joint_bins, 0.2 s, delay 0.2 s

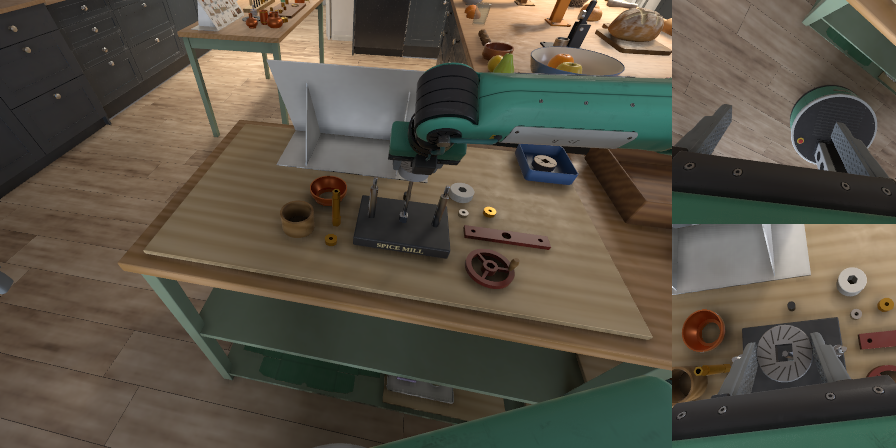R joints 106 54 -97 125 -115 89 91, 570 -262 189, 54 -20 -82, -34 -94 0, 57. L joints 97 81 -81 121 100 -104 42, 436 419 191, 0 0 -100, 0 -100 0, 110. Torso joints 536. Base. Camera 133 -16 527, 68 -15 -72, -21 -98 0

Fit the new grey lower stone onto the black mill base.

115 128 121 128 111 121 135 109 128 128 128 128 128 128 128 255 128 128 128 128
